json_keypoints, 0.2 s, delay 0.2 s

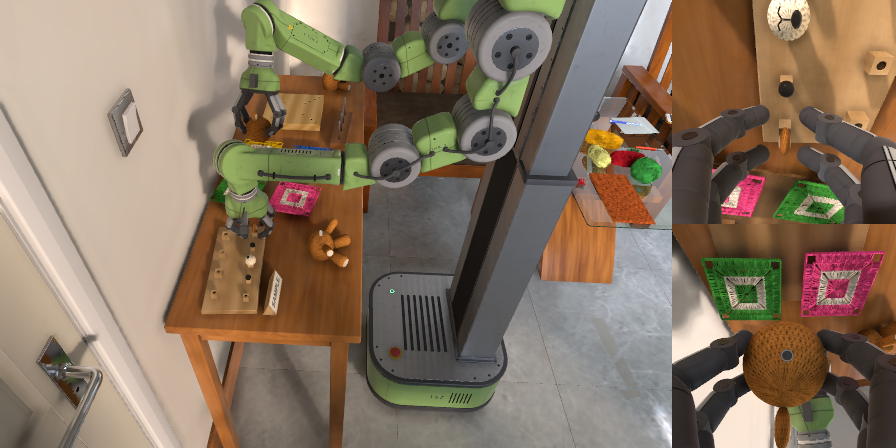R 553 -44 984, 5 40 -92, -98 17 2, 46, tips 19 -30 145, 18 32 145, -18 32 145, -18 -30 145. L 548 156 833, 2 -24 -97, 100 7 0, 22, tips 18 19 147, 18 -19 147, -18 -20 147, -18 20 146. Base. Camera 324 960 1643, 2 -72 -70, -100 -5 2
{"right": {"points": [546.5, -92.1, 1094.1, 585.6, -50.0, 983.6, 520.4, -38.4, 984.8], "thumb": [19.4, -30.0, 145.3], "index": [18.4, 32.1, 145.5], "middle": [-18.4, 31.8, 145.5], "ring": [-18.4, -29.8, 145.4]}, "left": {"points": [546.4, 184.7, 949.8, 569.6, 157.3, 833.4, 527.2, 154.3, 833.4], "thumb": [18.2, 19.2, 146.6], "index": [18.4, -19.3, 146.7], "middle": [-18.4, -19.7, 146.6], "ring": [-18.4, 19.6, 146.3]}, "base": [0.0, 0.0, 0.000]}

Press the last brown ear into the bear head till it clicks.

{"right": {"points": [546.4, -92.1, 1094.2, 578.2, -48.7, 983.9, 527.5, -39.7, 984.8], "thumb": [17.7, 15.1, 120.5], "index": [18.4, -29.0, 104.5], "middle": [-18.4, -29.3, 103.6], "ring": [-18.4, 29.1, 104.6]}, "left": {"points": [546.7, 184.5, 936.0, 570.3, 157.1, 819.6, 528.0, 154.0, 819.5], "index": [18.4, -19.2, 146.7], "middle": [-18.4, -19.3, 146.3], "ring": [-18.4, 19.7, 146.2]}}
